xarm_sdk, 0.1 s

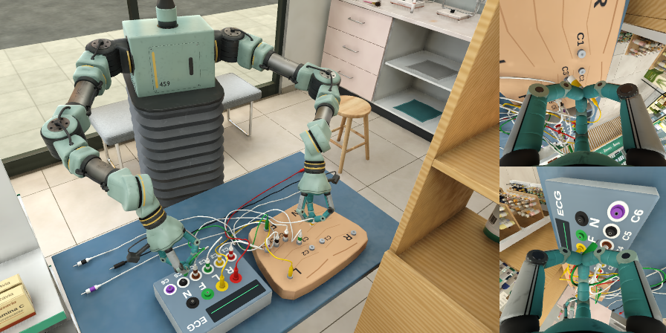R 706 -132 141, 37 36 -86, -92 24 -29, 1, tips 0 -9 132, 6 3 130, -8 6 132. L 658 256 123, 43 -12 -90, 68 69 23, 1, tips 0 8 133, 6 -4 130, -7 -7 133. Base. Camera 1313 -240 929, -73 32 -61, 37 93 4
right.set_servo_cartesian([705.9, -132.4, 140.6, -161.2, 24.9, -96.6])
right.set_gripper_position(9)
right.move_thumb(0.0, -8.8, 131.8)
right.move_index(6.4, 3.0, 130.0)
right.move_middle(-8.2, 6.3, 132.4)
left.set_servo_cartesian([658.3, 256.2, 123.4, 165.6, 22.4, 129.8])
left.set_gripper_position(6)
left.move_thumb(0.0, 8.4, 132.5)
left.move_index(5.9, -3.6, 129.8)
left.move_middle(-7.3, -6.9, 133.0)
base.move(0.0, 0.0, 0.0)

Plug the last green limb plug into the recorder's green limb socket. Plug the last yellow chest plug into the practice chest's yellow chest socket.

right.set_servo_cartesian([742.7, -97.7, 135.1, -160.8, 29.0, -100.4])
right.set_gripper_position(0)
right.move_thumb(0.0, -2.8, 127.8)
right.move_index(0.4, 0.0, 126.0)
right.move_middle(-0.2, 0.3, 125.4)
left.set_servo_cartesian([697.4, 241.5, 117.7, 165.1, 24.4, 130.9])
left.set_gripper_position(0)
left.move_thumb(0.0, -0.6, 126.5)
left.move_index(-0.9, 0.5, 124.6)
left.move_middle(3.7, 2.2, 123.9)
base.move(0.0, -0.1, 0.0)
